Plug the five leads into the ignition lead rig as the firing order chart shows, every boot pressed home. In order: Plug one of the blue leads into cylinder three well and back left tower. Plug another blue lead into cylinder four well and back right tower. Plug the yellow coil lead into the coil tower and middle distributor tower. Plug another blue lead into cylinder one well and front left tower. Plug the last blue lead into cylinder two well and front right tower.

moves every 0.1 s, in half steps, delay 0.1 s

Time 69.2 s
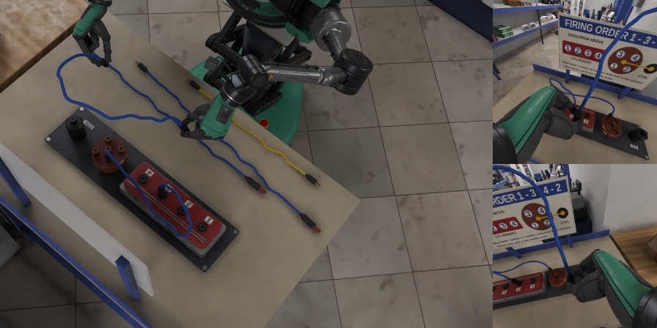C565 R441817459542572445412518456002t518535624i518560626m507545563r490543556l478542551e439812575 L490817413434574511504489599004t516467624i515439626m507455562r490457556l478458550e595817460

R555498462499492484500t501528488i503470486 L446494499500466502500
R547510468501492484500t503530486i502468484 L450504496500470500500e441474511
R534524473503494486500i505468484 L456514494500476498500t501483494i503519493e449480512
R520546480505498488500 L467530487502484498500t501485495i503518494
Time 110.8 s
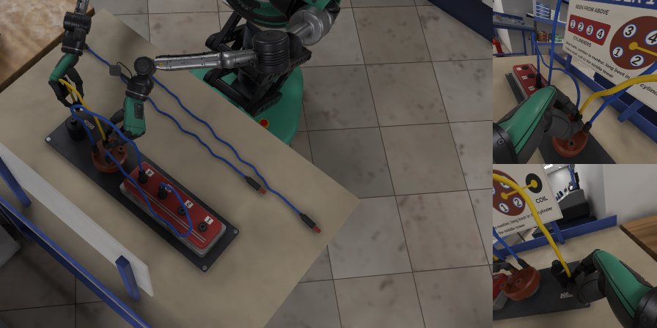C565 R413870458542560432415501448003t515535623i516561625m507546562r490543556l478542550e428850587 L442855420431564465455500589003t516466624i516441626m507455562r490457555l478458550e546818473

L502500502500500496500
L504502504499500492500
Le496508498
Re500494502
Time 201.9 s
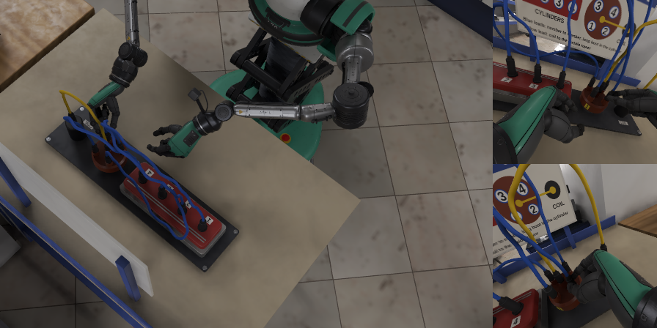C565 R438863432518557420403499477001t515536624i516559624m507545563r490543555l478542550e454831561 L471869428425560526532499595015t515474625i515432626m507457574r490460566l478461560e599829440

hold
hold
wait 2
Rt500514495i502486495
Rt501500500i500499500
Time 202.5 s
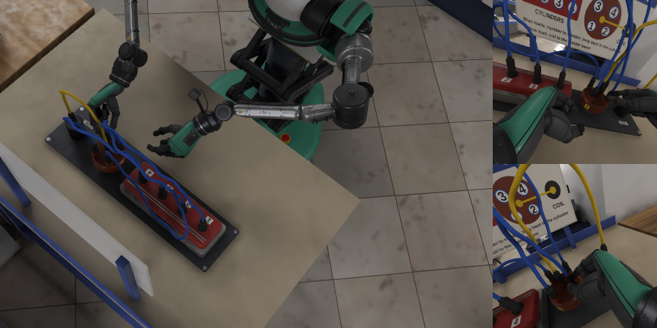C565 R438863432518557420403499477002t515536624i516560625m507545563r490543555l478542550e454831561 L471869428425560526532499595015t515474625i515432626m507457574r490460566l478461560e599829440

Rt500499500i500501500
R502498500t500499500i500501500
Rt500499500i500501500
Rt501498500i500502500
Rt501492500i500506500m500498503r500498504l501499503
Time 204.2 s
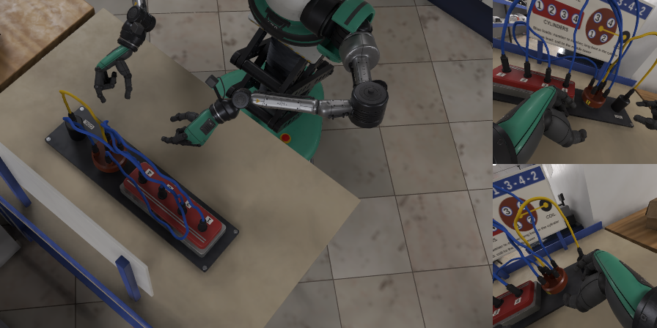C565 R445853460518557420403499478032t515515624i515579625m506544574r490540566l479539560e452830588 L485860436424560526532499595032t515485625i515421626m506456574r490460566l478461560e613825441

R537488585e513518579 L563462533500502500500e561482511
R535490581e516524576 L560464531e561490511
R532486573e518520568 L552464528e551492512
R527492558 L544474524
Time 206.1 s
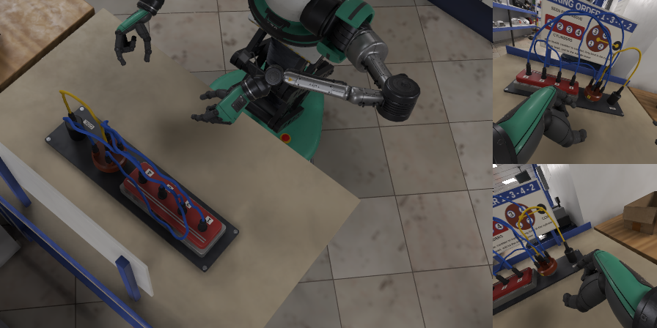C565 R454850483518557420403499477032t515515624i515579625m506544574r490540566l478539560e457837610 L501849446424560526532500595032t515485625i515421626m506456574r490460566l478461560e629823444

done
